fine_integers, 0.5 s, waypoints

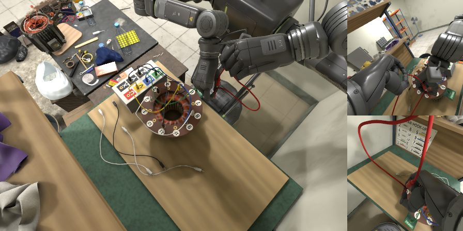R 396 162 285, -17 37 -92, 96 26 -7, 1, tips 17 34 107, 19 55 109, 7 45 63, -10 43 56, -22 42 51. L 406 179 457, 17 -31 -94, -77 55 -32, 0, tips 18 -40 107, 19 -52 108, 6 -45 63, -10 -43 56, -22 -41 51. Base. Camera 687 294 832, -23 -29 -93, -74 67 -2
39561,16184,28535,-16935,-21812,-2708,129,1744,3394,10683,1930,5543,10893,651,4503,6292,-1012,4271,5559,-2189,4218,5069,40596,17869,45733,-13716,27566,-5560,0,1784,-4023,10692,1935,-5223,10818,620,-4471,6278,-988,-4277,5596,-2170,-4140,5082,0,0,0

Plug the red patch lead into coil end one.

48920,7322,28550,-18282,-21483,-2678,0,1844,4294,10183,2062,4649,10388,652,4426,6356,-1013,4266,5585,-2115,4134,5123,47791,15735,42528,-17100,26204,-5978,47,1985,-5795,9475,2246,-3580,9600,620,-4448,6341,-1027,-4234,5605,-2127,-4122,5092,-3,-2,0
